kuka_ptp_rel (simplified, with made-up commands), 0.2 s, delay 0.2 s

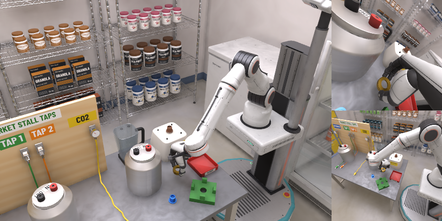R joints -19 37 96 -59 84 113, 603 51 81, 0 -2 -100, -15 -99 2, 45, tips 21 29 176, 34 95 178, 9 96 178, -14 60 80, -31 60 72. Torso joints 463. Base. Camera 1150 932 1120, -40 -73 -56, -88 48 0

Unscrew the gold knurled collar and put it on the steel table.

PTP_REL {A1 -0.06, A2 1.76, A3 -0.28, A4 0.22, A5 -1.50, A6 1.50}
GRIP(29.8)
